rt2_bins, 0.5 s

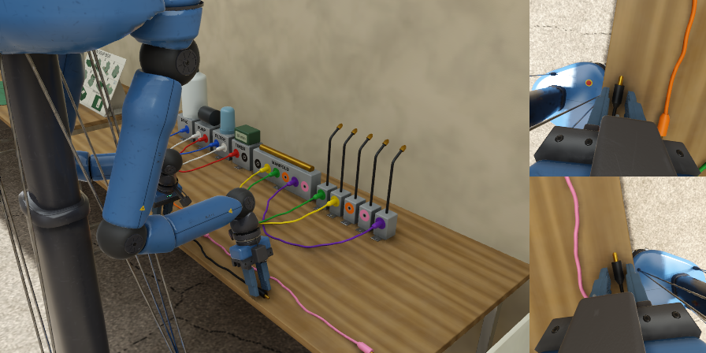R 249 -280 17, 0 -34 -94, -100 1 0, 28. L 247 201 18, -1 34 -94, 100 2 0, 28. Base. Camera -422 -1090 822, 59 69 -43, 76 -65 0

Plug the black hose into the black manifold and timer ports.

0 128 128 130 128 128 130 255 129 128 130 128 128 125 255 128 128 128
